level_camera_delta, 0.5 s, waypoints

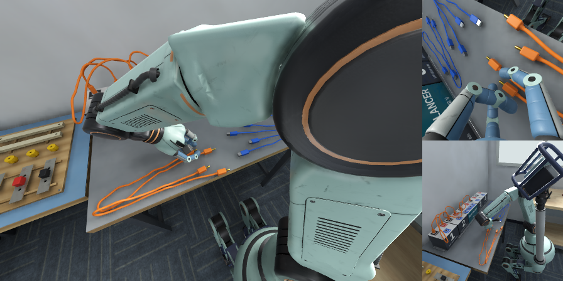R -47 389 262, 59 77 25, -71 64 -29, 31, tips 0 28 102, 18 11 147, -18 11 147. Base. Camera 448, 0 81 59, 100 0 0

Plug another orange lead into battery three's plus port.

R534538511500500500501t500500500i500500500m500501500 B500500499
